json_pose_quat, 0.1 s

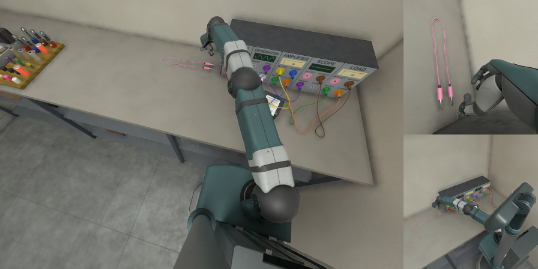R 780 364 973, 17 -17 -97, 71 70 0, 16, tips 17 25 106, 17 69 108, 6 43 74. Base. Camera -2 189 1579, 40 11 -91, 26 -96 0
{"arm": {"position": [0.780, 0.364, 0.973], "rotation": [0.113, 0.382, 0.916, -0.048], "gripper": 0.016, "thumb": [0.017, 0.025, 0.106], "index": [0.017, 0.069, 0.108], "middle": [0.006, 0.043, 0.074]}, "base": [0.000, 0.000, 0.000]}

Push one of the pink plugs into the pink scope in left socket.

{"arm": {"position": [0.780, 0.364, 0.950], "rotation": [0.114, 0.383, 0.915, -0.048], "gripper": 0.017, "middle": [0.006, 0.044, 0.074]}}
